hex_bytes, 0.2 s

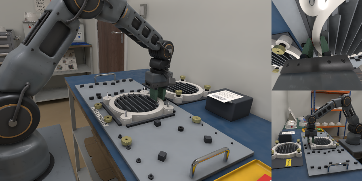R 95 286 699, -1 100 0, -88 -1 -47, 25. Base. Camera 1129, 1 35 94, 100 -3 0

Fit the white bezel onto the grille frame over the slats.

7FF7FF7548008007F2BCB800800800
